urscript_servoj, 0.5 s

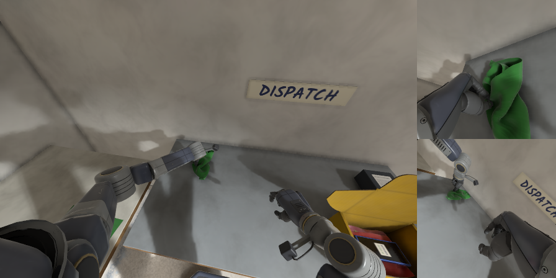R joints 55 -21 -35 138 26 -79 -45, 378 -169 170, 31 9 -95, 87 37 32, 14, tips 14 27 124, 15 68 125, 6 43 74, -10 40 66, -21 39 60. L joints 24 59 -86 58 25 -66 78, 636 183 16, -2 -1 -100, -87 -50 2, 0, tips 15 -37 125, 17 -53 126, 6 -44 65, -10 -40 58, -22 -41 52. Torso joints 619. Base. Head 10 42. Camera 115 15 687, 73 13 -67, 17 -98 0
servoj([0.9627, -0.3586, -0.6048, 2.4040, 0.4598, -1.3856, -0.7799]) # right
rq_move(218) # right
set_thumb([0.014, 0.027, 0.124]) # right
set_index([0.015, 0.068, 0.125]) # right
set_middle([0.006, 0.043, 0.074]) # right
set_ring([-0.010, 0.040, 0.066]) # right
set_little([-0.021, 0.039, 0.060]) # right
servoj([0.4128, 1.0284, -1.5040, 1.0156, 0.4371, -1.1512, 1.3667]) # left
rq_move(255) # left
set_thumb([0.015, -0.037, 0.125]) # left
set_index([0.017, -0.053, 0.126]) # left
set_middle([0.006, -0.044, 0.065]) # left
set_ring([-0.010, -0.040, 0.058]) # left
set_little([-0.022, -0.041, 0.052]) # left
set_torso([0.619])
set_base([0.000, 0.000, 0.0000])
set_head([0.1747, 0.7346])

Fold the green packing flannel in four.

servoj([0.9626, -0.3602, -0.6038, 2.4058, 0.4602, -1.3862, -0.7809]) # right
rq_move(219) # right
set_thumb([0.015, 0.027, 0.124]) # right
set_index([0.015, 0.067, 0.125]) # right
set_middle([0.007, 0.043, 0.074]) # right
set_ring([-0.010, 0.040, 0.065]) # right
servoj([0.4311, 1.0398, -1.5071, 1.0766, 0.4155, -1.1930, 1.3754]) # left
set_thumb([0.016, -0.053, 0.120]) # left
set_index([0.019, -0.038, 0.120]) # left
set_middle([0.006, -0.045, 0.063]) # left
set_ring([-0.011, -0.042, 0.056]) # left
set_little([-0.022, -0.042, 0.051]) # left
set_base([0.000, 0.000, -0.0001])
